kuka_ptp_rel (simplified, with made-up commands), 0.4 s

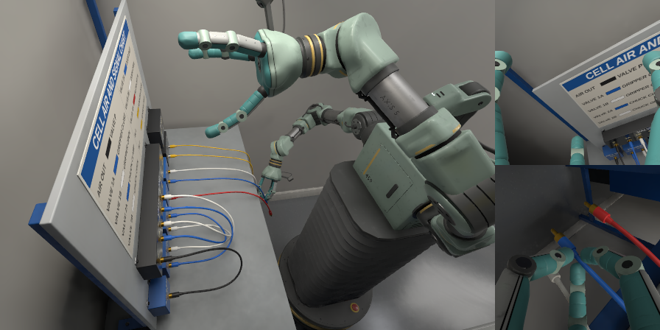R joints -4 62 -27 117 86 -48 -2, 368 -254 751, 34 58 -74, 65 42 63, 9, tips 0 -13 147, 11 6 147, -11 6 147. L joints 139 11 -95 66 -138 81 -51, 655 40 1535, 98 0 -17, 0 -100 0, 142, tips 0 82 147, 71 -41 147, -71 -41 147. Torso joints 360. Base. Camera 675 392 1732, -20 -64 -74, -97 21 8

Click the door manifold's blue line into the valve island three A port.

R: GRIP(0.0)
R: SET_thumb({thumb_x 0.0, thumb_y 7.3, thumb_z -0.1})
R: SET_index({index_x -5.5, index_y -2.9, index_z 0.2})
R: SET_middle({middle_x 5.6, middle_y -3.8, middle_z 0.1})
